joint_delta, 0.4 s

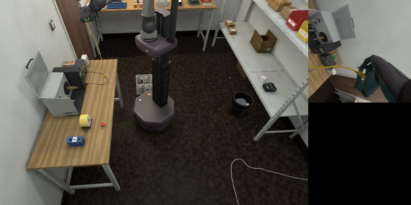R joints -51 8 -57 95 -43 60 24, 485 -158 1457, -27 -56 -79, 90 -44 0, 3, tips 18 33 106, 19 58 108, 7 45 63, -10 43 56, -22 42 51. Torso joints 923. Base. Camera 971 1105 2115, -42 -47 -77, -75 66 0

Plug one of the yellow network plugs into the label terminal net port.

R513528516479530482475497t500503498i501495497m500500500r500499500l500500500 B500500500
